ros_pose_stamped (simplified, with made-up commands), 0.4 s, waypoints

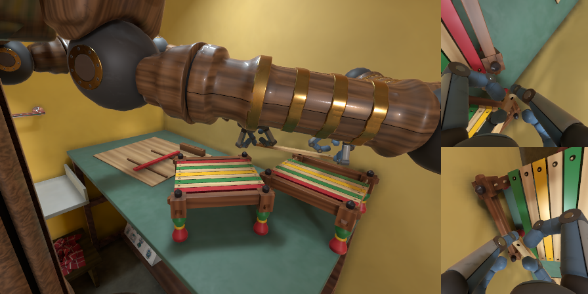R 711 -548 209, 30 3 -95, -29 96 -6, 15, tips 0 0 179, 34 0 132, 0 34 132, -34 0 132. L 682 -243 208, 44 6 -90, 27 94 20, 15, tips 0 0 179, 34 0 132, 0 -34 132, -34 0 132. Base. Camera -127 -552 517, 80 47 -37, 52 -85 3
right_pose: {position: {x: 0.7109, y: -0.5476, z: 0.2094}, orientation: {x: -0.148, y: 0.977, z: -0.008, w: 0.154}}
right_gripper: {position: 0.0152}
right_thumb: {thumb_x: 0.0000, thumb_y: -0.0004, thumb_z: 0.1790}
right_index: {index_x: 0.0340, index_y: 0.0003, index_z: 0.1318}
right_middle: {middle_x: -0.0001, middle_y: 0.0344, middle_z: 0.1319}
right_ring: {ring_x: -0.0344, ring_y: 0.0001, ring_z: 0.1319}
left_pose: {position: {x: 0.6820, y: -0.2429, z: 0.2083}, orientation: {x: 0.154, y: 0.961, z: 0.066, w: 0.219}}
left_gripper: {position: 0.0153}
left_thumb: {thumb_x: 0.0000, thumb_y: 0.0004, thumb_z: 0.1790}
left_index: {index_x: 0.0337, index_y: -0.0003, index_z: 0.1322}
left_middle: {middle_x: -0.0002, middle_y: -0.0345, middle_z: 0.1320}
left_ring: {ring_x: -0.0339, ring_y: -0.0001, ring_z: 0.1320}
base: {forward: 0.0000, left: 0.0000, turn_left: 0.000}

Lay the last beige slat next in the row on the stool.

right_pose: {position: {x: 0.6935, y: -0.6459, z: 0.2104}, orientation: {x: -0.034, y: 0.988, z: -0.028, w: 0.151}}
right_gripper: {position: 0.0005}
right_thumb: {thumb_x: 0.0000, thumb_y: 0.0096, thumb_z: 0.1720}
right_index: {index_x: 0.0341, index_y: 0.0003, index_z: 0.1318}
right_middle: {middle_x: -0.0001, middle_y: 0.0342, middle_z: 0.1318}
right_ring: {ring_x: -0.0345, ring_y: 0.0001, ring_z: 0.1318}
left_pose: {position: {x: 0.7340, y: -0.3490, z: 0.2110}, orientation: {x: 0.268, y: 0.934, z: 0.034, w: 0.233}}
left_gripper: {position: 0.0006}
left_thumb: {thumb_x: 0.0000, thumb_y: -0.0095, thumb_z: 0.1730}
left_index: {index_x: 0.0340, index_y: -0.0004, index_z: 0.1327}
left_middle: {middle_x: -0.0001, middle_y: -0.0347, middle_z: 0.1318}
left_ring: {ring_x: -0.0340, ring_y: -0.0002, ring_z: 0.1319}
base: {forward: 0.0000, left: -0.0002, turn_left: 0.000}
